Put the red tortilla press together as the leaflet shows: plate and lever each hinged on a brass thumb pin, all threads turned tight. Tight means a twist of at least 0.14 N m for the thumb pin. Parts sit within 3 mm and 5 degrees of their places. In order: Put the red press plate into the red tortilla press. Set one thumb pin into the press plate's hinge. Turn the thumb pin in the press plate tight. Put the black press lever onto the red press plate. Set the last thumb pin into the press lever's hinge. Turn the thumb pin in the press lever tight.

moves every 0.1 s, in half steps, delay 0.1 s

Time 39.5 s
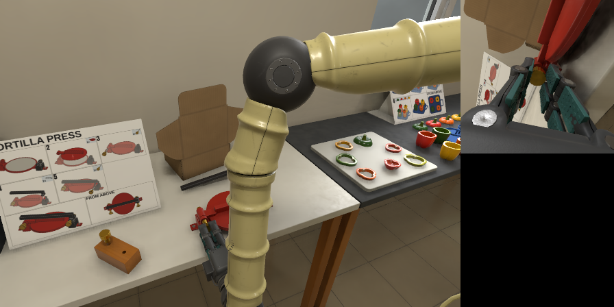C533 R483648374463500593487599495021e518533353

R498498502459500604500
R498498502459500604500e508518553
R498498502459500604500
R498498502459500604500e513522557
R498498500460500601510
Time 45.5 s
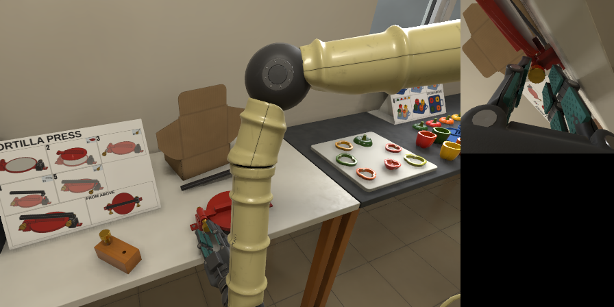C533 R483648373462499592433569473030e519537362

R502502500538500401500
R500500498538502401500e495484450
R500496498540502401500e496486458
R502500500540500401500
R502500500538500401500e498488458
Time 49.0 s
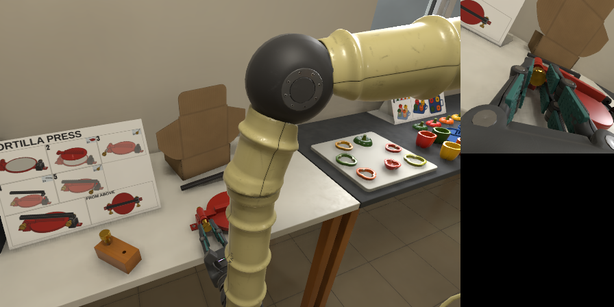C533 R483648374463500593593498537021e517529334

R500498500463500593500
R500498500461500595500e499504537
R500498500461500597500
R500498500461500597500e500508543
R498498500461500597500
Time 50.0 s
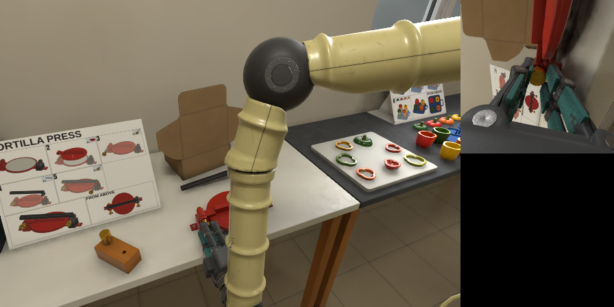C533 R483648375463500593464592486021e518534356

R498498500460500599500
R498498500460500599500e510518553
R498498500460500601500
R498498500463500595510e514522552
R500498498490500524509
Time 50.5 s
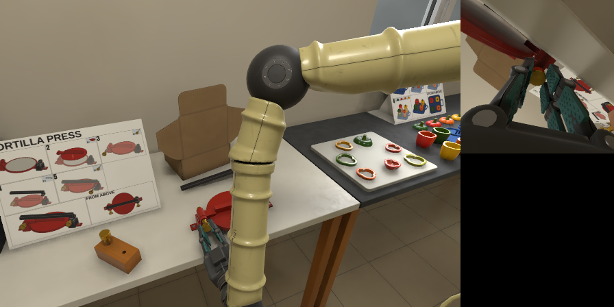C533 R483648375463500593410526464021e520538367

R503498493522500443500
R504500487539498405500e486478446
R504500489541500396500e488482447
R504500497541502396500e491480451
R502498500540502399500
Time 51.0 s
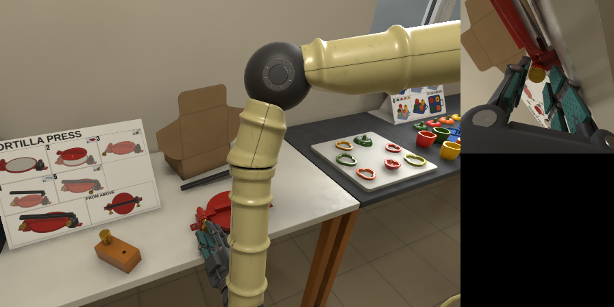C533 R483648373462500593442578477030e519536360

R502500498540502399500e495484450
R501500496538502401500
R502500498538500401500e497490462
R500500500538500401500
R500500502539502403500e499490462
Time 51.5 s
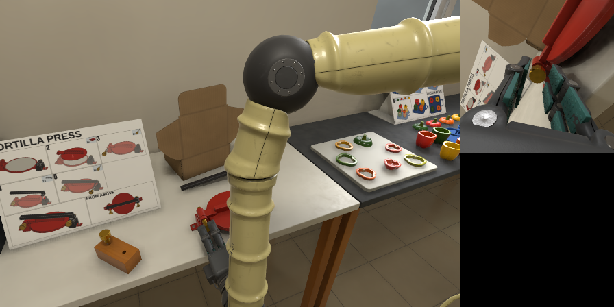C533 R484648373462500593532594513030e517532347

R500498498539502403500
R499498496539500403500e500494467
R500498498537500405500
R502500502537502407500e502494467
R500500500537500405500e501496473
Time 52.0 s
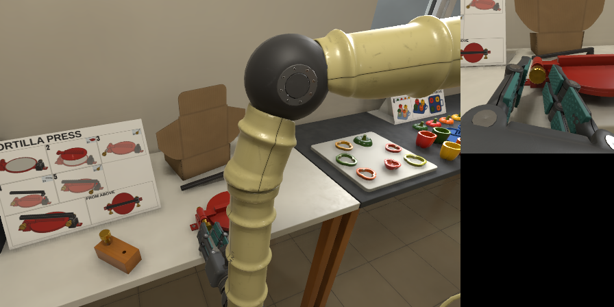C533 R483648373463500593592513537030e517530335

R500500498537500405500
R500498500537502405500e502498469
R500498502537500405500e502496479
R499500506537500405500
R499502506537500405500e503498475
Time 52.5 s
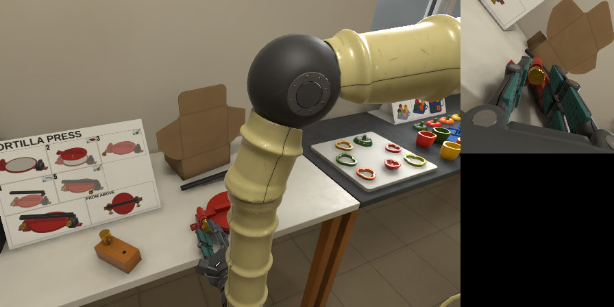C533 R483648374463500593562425524030e518529328

R497500505537500407483e503500481
R498498502517500458500
R500498500486500533500
R500498500467500582500e497498525
R500498500461500597500
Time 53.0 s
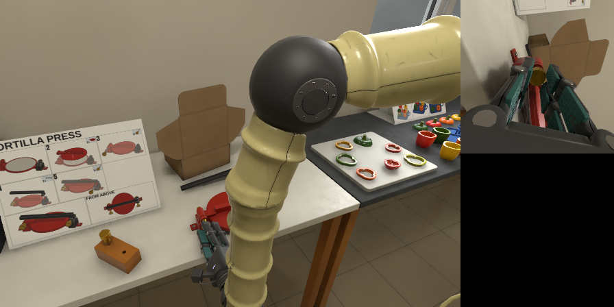C533 R483648375463500593555420522021e518529328

R500498500461500597500e497500527
R500498500461500597500e497500529
R500498500461500597500e498500531
R500498500461500595500e498500531
R500498500461500597500e498502533
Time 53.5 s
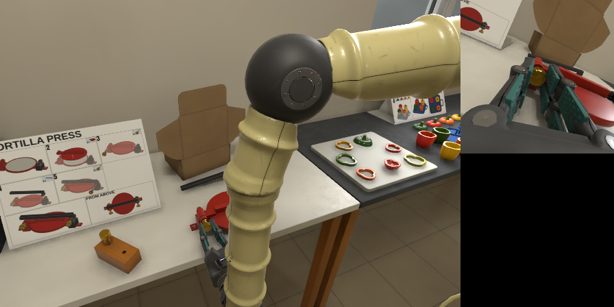C533 R483648375463500593593496537021e517529334

R500498500461500597500e498502535
R500498500461500597500e499506537
R500498500461500597500
R500498500461500595500e500506541
R500498500463500595500
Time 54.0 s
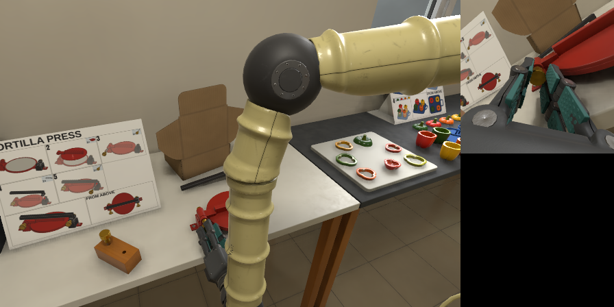C533 R483648375462500593546587519021e517531345

R500498500461500597500e502512544
R500498500461500597500
R500498500460500599500e505512548
R500498500460500599500
R500498500458500600500e507514549
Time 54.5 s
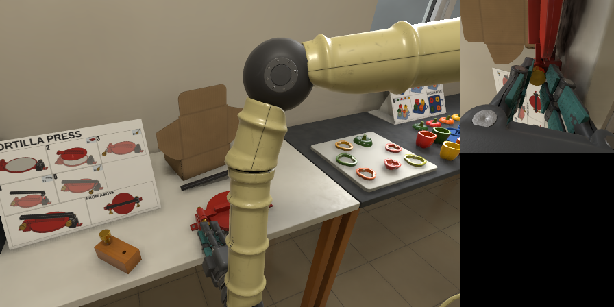C533 R483648375462499593457589483021e518534357

R500498500458500600500
R500498500460500601500e512520555
R500498500462500599500
R500498500471500575500e506510523
R498498500482500546500e499496496
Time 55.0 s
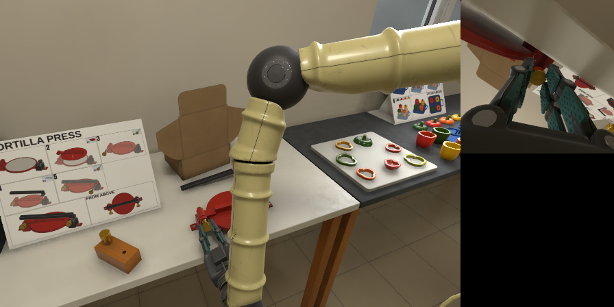C533 R483648375463500593409520463022e520539368

R498498500492500522500
R498498500498498509500
hold
hold
R498498502500500502510
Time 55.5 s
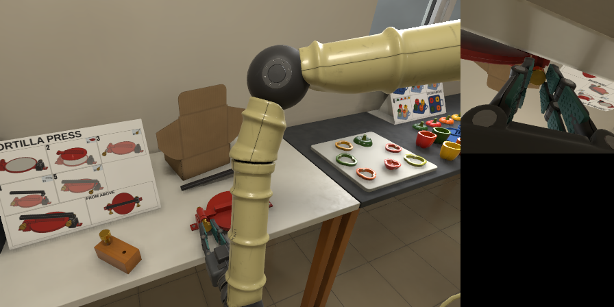C533 R483648375463500593407505463021e520538367

R498498502500500502509
R500500500
hold
R505498493
R510494478
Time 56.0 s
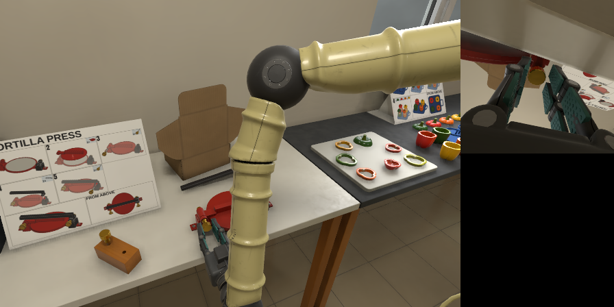C533 R483648374463499593407504463030e520538367

R512480467e490478471
R512454467e483442452
R507430482499500494500e481408445
R499414506495502487500e488380459
R491420536490506471506
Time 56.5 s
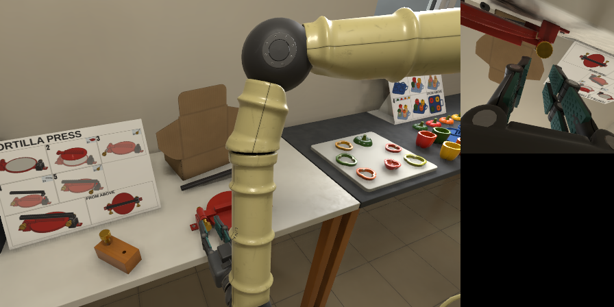C533 R485637369462501592408507462030e517527358

R482446568482506450500
R479470592476502435510e525392601
R474474599472498430500e535398611
R478478598470492428504e547404617
R481478595469486431500e555414618
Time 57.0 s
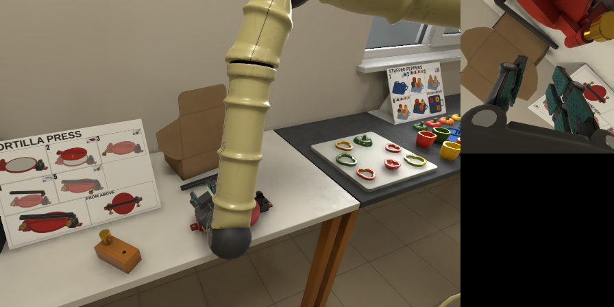C533 R479624393474541587426549455045e524491381

R492488595465480433503e561434619
R500496596463476436500e563440606
R507502590462474440500e548438560
R515504577466474449500e533442522
R517502566467474455500e536464540
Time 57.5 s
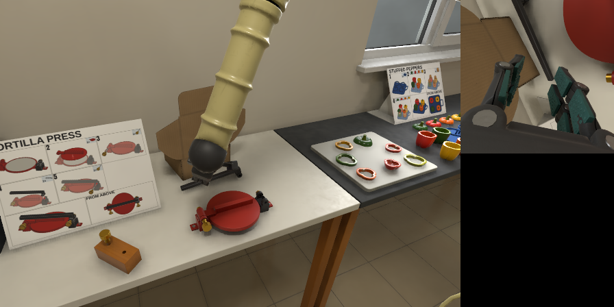C533 R479624417492576564473560425048e537474402

R522506563468474461500e550494580
R527512568467472464500e562514604
R531518569465472466500e568528609
R531518565463470468500e573538608
R532514563464468470500e577550606
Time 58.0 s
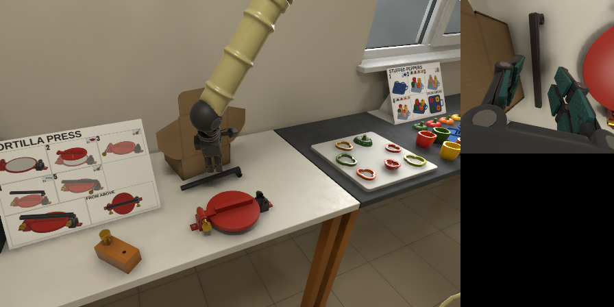C533 R486627434506592539509539408048e550476422

R532520559465468474500e567554587
R528534554468472480500e543552557
R520546541475478486500e524558538
R510544519486488492500
R503532504
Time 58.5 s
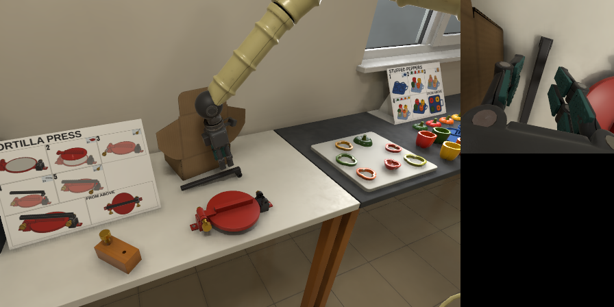C533 R492637448518597515537507407048e564493443

R502514498
hold
hold
R500500500
R500506500500500500495
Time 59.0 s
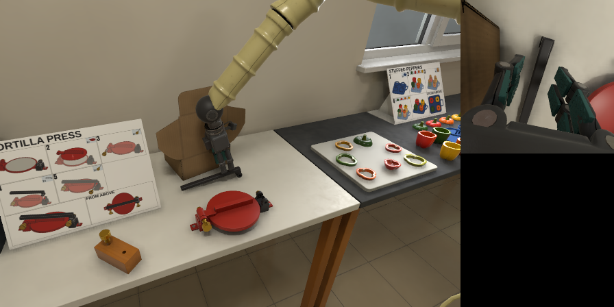C533 R493639448518597515537507408048e563494442

R502520498
R504532497500500500491
R506540497
R504534497
R502518498
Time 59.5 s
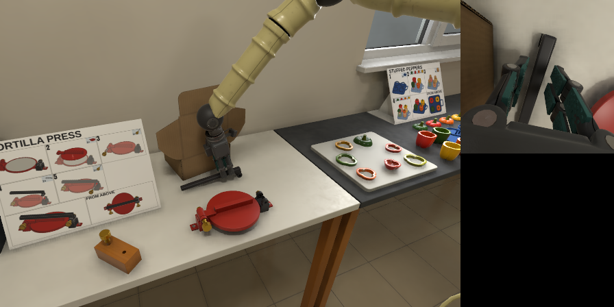C533 R493648448519597515537507408036e560499441

R500502498
R502498498
R502498498500500500464
hold
hold
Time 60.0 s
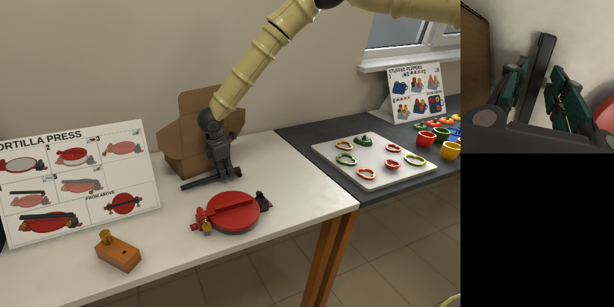C533 R493648448518597515537507408020e560500441

hold
hold
hold
R502484498e512492508
R503468495
R505448485500500502500
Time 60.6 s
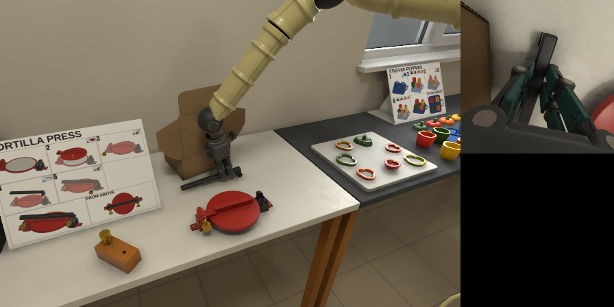C533 R494647448519597515537507408020e561499441

R512436467498500502500
R523442441497500505500
R535456418497500505500e521446502
R541466405497500505500e516452499
R542470398495500507500e511454494
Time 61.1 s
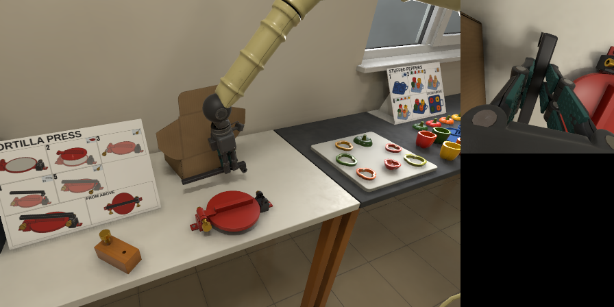C533 R499634436515598513537507408020e566485442

R541470396495500507500e508452488
R542472398495500505500e504462487
R536484412494500503500
R528500434496500503500
R515518462496500503500
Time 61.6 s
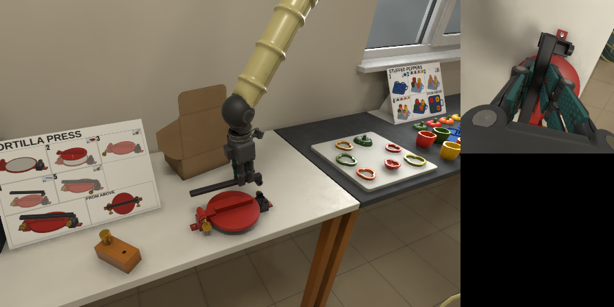C533 R510627408509599510537506407020e566473438

R505526485
hold
R500504500
hold
hold
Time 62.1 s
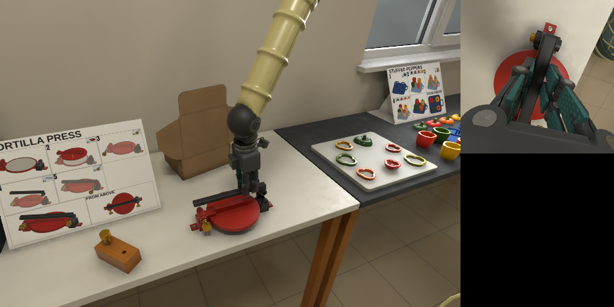C533 R512632405508599508537505407020e564475437

R500496498
hold
hold
R500496498
hold
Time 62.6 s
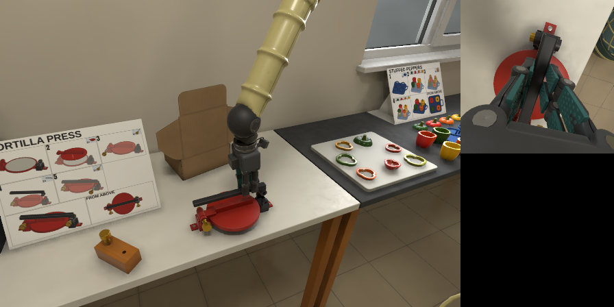C533 R512632405508599508537505407020e564475437

hold
hold
R502498498
R504500497
R503504495e501508504
R502506498
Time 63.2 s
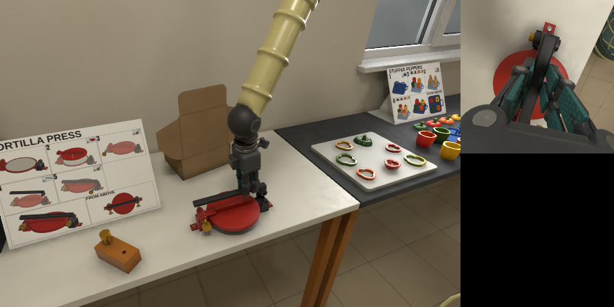C533 R512632404508599508537505407020e564475436

R502508500
R502508498
R500508498
R500506498
R502506498
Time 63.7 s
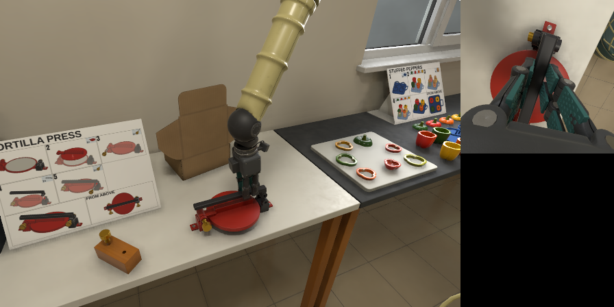C533 R512635404508599508537505407020e563477436

R502508498
R500508498
R500508498
R500506500
R502506500
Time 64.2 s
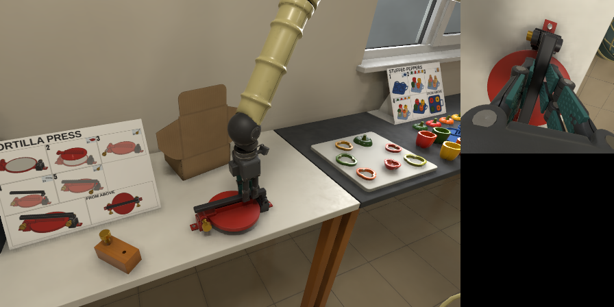C533 R512637404508599508537505407020e561479436

R502508498
R500508498
R498504498
R500498498
hold
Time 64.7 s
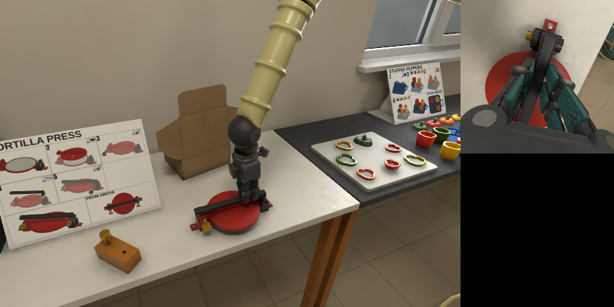C533 R512639404508599509537505407020e560480435

hold
hold
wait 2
R500500500500500500516
hold
hold
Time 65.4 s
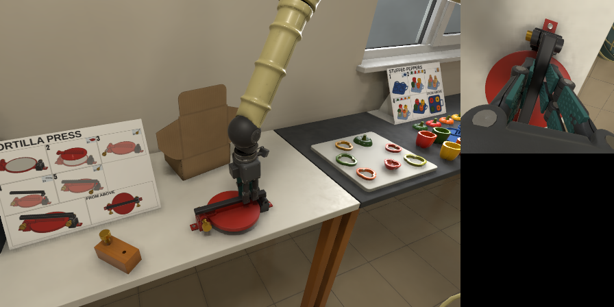C533 R512639404508599509537505407028e560480435

R500498498
R500494498
R500478498
R493460497500496500500
R480446490500490500500e517472505
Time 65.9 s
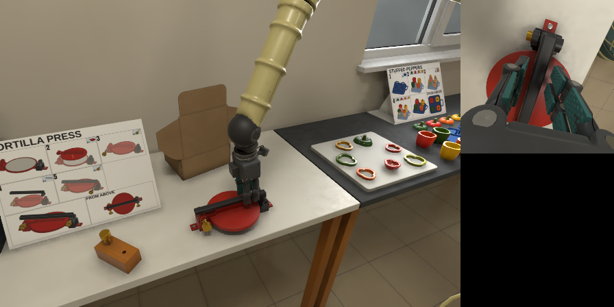C533 R512636404508599508538505408036e562477435

R460442481498480500500
R429456469496466499500
R405474459493456497500e467520478
R393486453493452497500e458532473
R391488453494450499500e453538468
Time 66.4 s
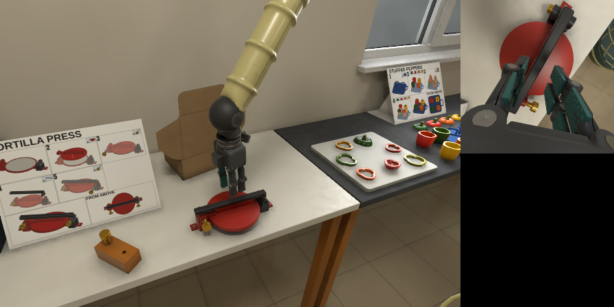C533 R497625397507600507559502419036e560476433

R389488454494448501500e453538464
R387488452494446503500e452542462
R389490452494446503500e451542458
R389490452494448503500e451544454
R389488452494448503500e452548452
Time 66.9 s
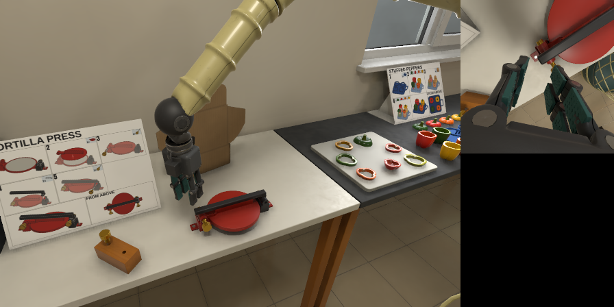C533 R463621383505600504593497462036e544489420

R389488452496448503500e451550444
R387490454496448503500e452552438
R387490452496448503500e452556432
R387490452497448505500
R396496457497452505500
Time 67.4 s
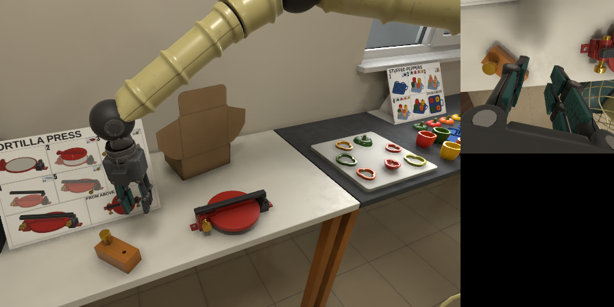C533 R432618370503600501599497511036e530505401

R420514466497462505500
R447530478499474504500
R474538491501486504500
R489534498
R498518500
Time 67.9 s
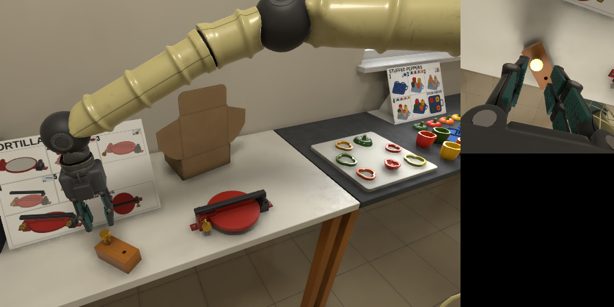C533 R417624363501600499593499537036e524518388

hold
hold
hold
hold
hold
